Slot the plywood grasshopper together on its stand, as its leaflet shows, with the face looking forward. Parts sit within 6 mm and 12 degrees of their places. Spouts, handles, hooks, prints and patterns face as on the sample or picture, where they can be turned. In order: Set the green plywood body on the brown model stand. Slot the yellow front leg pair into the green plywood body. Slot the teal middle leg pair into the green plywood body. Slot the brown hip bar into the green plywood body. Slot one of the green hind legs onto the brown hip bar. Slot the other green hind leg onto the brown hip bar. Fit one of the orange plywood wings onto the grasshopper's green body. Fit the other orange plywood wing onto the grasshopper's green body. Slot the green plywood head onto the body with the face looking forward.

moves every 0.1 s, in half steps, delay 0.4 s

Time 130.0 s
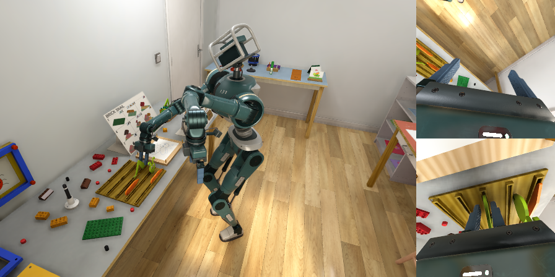C533 R410726519488594467594501466018e456671601 L491645414500600500527500404110e485603488

hold
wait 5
R497494500
R497486500
R498470501
R500454503
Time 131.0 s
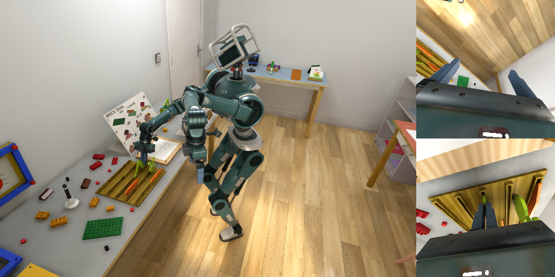C533 R410726519488594467594500466005e456671601 L491645414500600500527500404110e485603488

R499436506500498500500
R501426512502494499500
R506422528502484499500
R509424546503474498500
R512430568504464499500
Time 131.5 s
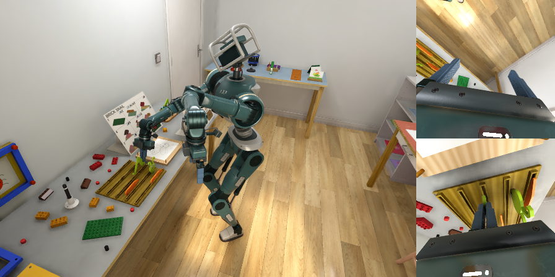C533 R410719519488594467594501466005e454669602 L491645414500600500527500404110e485603488

R513434582504456499500
R516438593504450499500
R515438595507448500500
R516438597507448500500
R516438597506448501500
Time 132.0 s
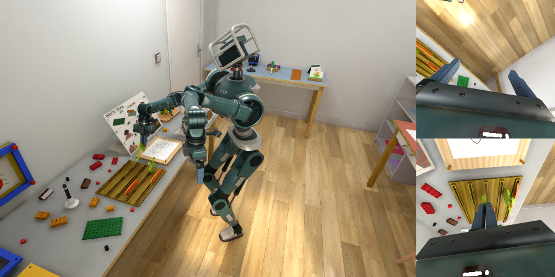C533 R412700531495595468599501487005e449663612 L491645414500600500527500404110e485603488

R516438600506448501500
R516438600507448502500e496450570
R515438598505448504500e498432576
R515438598505448504500e506418582
R513438599504448502500e511420573
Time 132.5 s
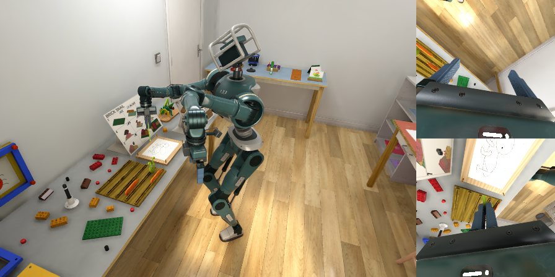C533 R415683555507596473595502532005e446657630 L491645414500600500527500404110e485603488

R513438599504448502500e519422570
R515440598505448504500e527424567 Le500502500
R513440599504448505500e533430565
R512446601504448505500e539436560
R511454603504446505500e544446560
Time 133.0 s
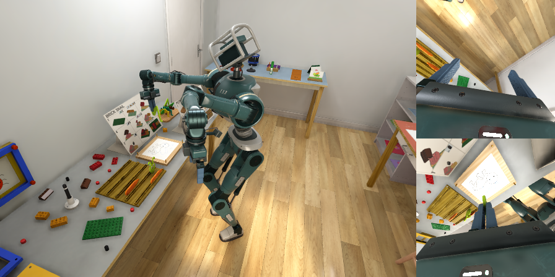C533 R419667581515597483570502571005e447640650 L491645414500600500527500404110e485603488

R513468607502444506500e550460562
R513478609502442506500e552474561
R513496612499440506500e555494561
R511506611499440506500e555508559
R512522608500442507500
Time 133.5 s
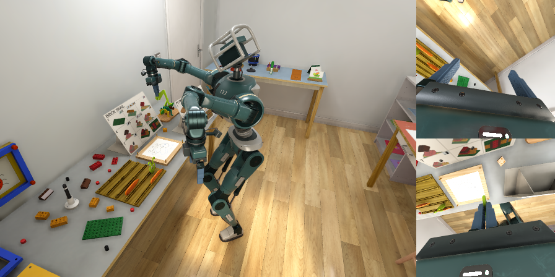C533 R422653608516599493530502595005e456623667 L491645414500600500527500404110e485604488

R511534603500444507500
R510548599499446506500
R511558596498448504500
R510564595498450504500
R510564595496448505500
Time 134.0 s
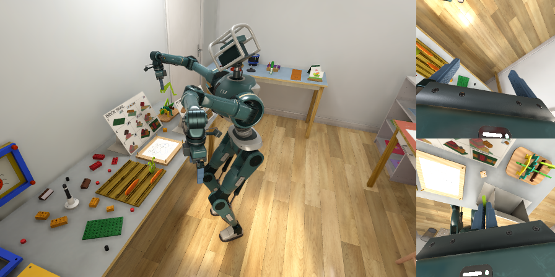C533 R426655636512599500478503598005e471622683 L491645414500600500527500404110e485603488

R510564595496448505500
R511564593498450504500
R510564592498450504500
R509562590495450504500
R510554582495454504500
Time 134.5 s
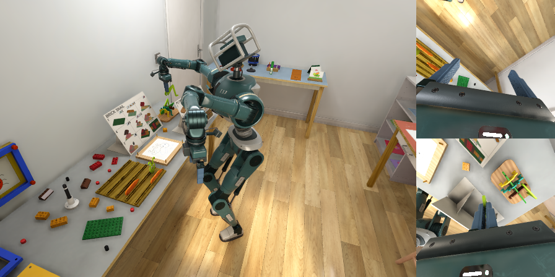C533 R428670661507600501437504577005e488630694 L491645414500600500527500404110e485603488

R508546569497462502500
R505534548498472501500
R504522532498482501500
R502510516500490500500
hold
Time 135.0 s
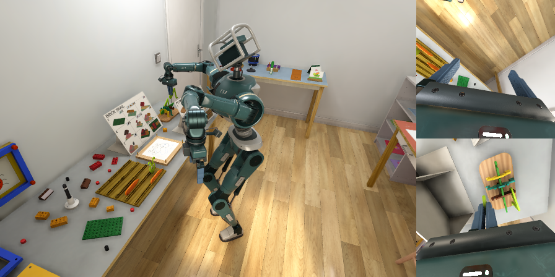C533 R431686684504600500410504544005e502634699 L491645414500600500527500404110e485603488

hold
hold
hold
hold
hold
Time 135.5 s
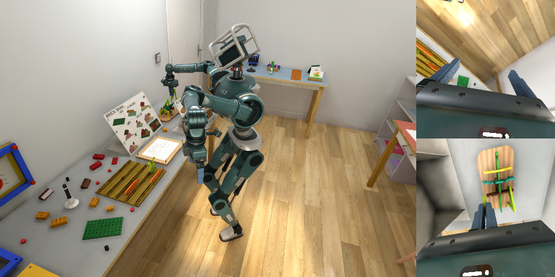C533 R432690690504600500406504533005e504634700 L491645414500600500527500404110e485603488

R502500499
hold
R500500500
hold
R498504501
R499512506
R500524510
R497538517
R498548521500500503500
R498552521e499506498
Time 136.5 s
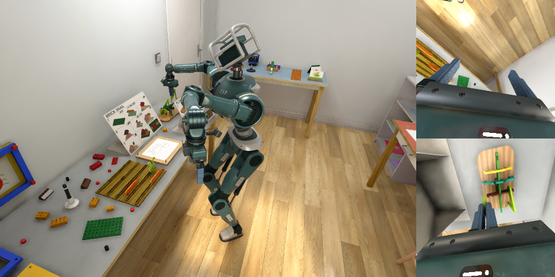C533 R431690690504600500406504533005e504634700 L491645414500600500527500404110e485603488

R500548517e495506496
R498538511e493504498
R496526505e496500498
R498516501
R500508500
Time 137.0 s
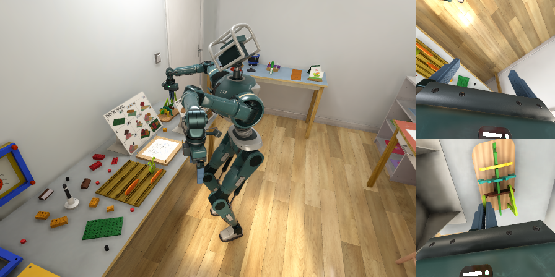C533 R431700694503600499406503533005e504634700 L491645414500600500527500404110e485604488

hold
hold
hold
R500500500
R500502500
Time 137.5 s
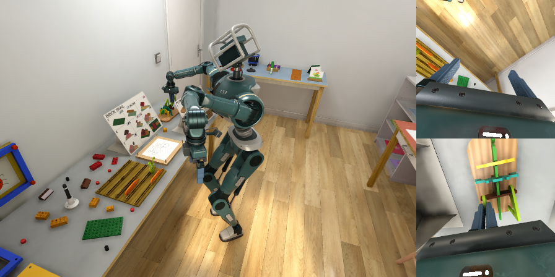C533 R431707696503600499406503533005e503635699 L491645414500600500527500404110e485604488

R502506499499498498500
R502510499
R502512499
R502514499
R503512498
R503512498
R502510499
